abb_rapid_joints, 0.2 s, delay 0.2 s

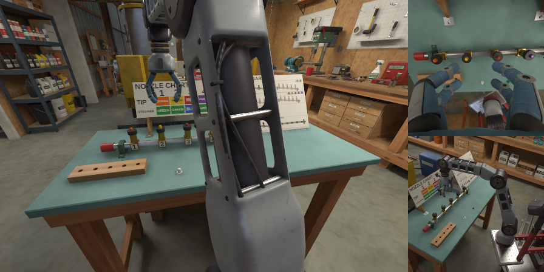R joints 23 18 72 0 89 104, 824 -210 219, 0 1 -100, -60 -80 -1, 60, tips 18 -38 146, 18 38 147, -18 38 146, -18 -38 147. Torso joints 225. Base. Head -47 27. Camera 312 123 366, 61 -65 -46, -73 -68 0
MoveAbsJ [22.8,18.3,72.4,0.4,89.5,103.9], vmax, fine, tool0;
g_MoveTo 59.5;
Set_thumb [18.3,-38.0,146.4];
Set_index [18.4,37.5,146.7];
Set_middle [-18.4,37.7,146.5];
Set_ring [-18.4,-37.5,146.6];
Set_torso [224.6];
Set_base [0.0,0.0,0.0];
Set_head [-46.8,27.5];

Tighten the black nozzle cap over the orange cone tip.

Stop;
